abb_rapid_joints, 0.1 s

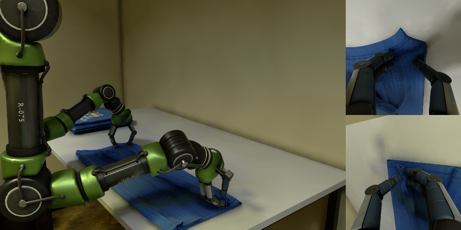R joints 18 -12 118 27 -47 147, 518 -304 33, 40 0 -92, -91 -11 -40, 1, tips 0 -8 143, 12 10 146, -12 9 145. L joints 17 0 112 18 -76 154, 502 316 22, 0 0 -100, 98 -17 0, 40, tips 0 29 146, 12 -28 147, -12 -28 147. Torso joints 584. Base. Camera -39 -904 475, 53 81 -24, 83 -55 -1
T_ROB_R: MoveAbsJ [17.8,-12.3,118.2,27.4,-47.4,147.4], vmax, fine, tool0;
T_ROB_R: g_MoveTo 0.7;
T_ROB_R: Set_thumb [0.0,-8.2,143.4];
T_ROB_R: Set_index [11.5,9.9,145.7];
T_ROB_R: Set_middle [-11.5,9.2,145.3];
T_ROB_L: MoveAbsJ [17.0,-0.1,112.4,17.6,-76.2,154.3], vmax, fine, tool0;
T_ROB_L: g_MoveTo 40.0;
T_ROB_L: Set_thumb [0.0,28.9,146.1];
T_ROB_L: Set_index [11.5,-28.2,146.7];
T_ROB_L: Set_middle [-11.5,-28.2,146.8];
Set_torso [584.3];
Set_base [0.0,0.0,0.0];

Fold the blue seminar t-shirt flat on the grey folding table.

T_ROB_R: MoveAbsJ [17.7,-11.3,118.4,25.4,-50.8,149.6], vmax, fine, tool0;
T_ROB_R: g_MoveTo 43.6;
T_ROB_R: Set_thumb [0.0,-31.8,145.8];
T_ROB_R: Set_index [11.5,29.8,146.8];
T_ROB_R: Set_middle [-11.5,30.0,146.5];
T_ROB_L: MoveAbsJ [17.0,0.5,111.5,17.5,-76.0,154.3], vmax, fine, tool0;
T_ROB_L: g_MoveTo 40.4;
T_ROB_L: Set_thumb [0.0,29.2,146.4];
T_ROB_L: Set_index [11.5,-28.8,147.2];
T_ROB_L: Set_middle [-11.5,-28.1,146.9];
